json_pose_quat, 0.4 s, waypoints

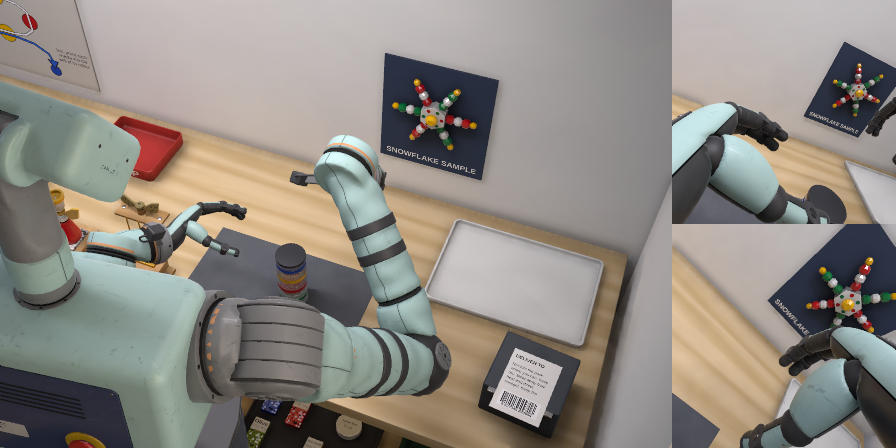R 477 -249 186, 0 0 -100, 98 -20 0, 66, tips 13 0 105, 18 79 105, 3 79 106. L 389 -60 175, 18 -92 -34, -98 -19 0, 71, tips 13 3 105, 18 -81 106, 3 -81 105. Base. Camera -420 -426 1154, 65 16 -74, 23 -97 -1
{"right": {"position": [0.477, -0.249, 0.186], "rotation": [0.001, -0.774, -0.633, 0.001], "gripper": 0.066, "thumb": [0.013, 0.000, 0.105], "index": [0.018, 0.079, 0.105], "middle": [0.003, 0.079, 0.106]}, "left": {"position": [0.389, -0.060, 0.175], "rotation": [0.366, 0.630, -0.521, 0.445], "gripper": 0.071, "thumb": [0.013, 0.003, 0.105], "index": [0.018, -0.081, 0.106], "middle": [0.003, -0.081, 0.105]}, "base": [0.000, 0.000, 0.000]}

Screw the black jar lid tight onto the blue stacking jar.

{"done": true}
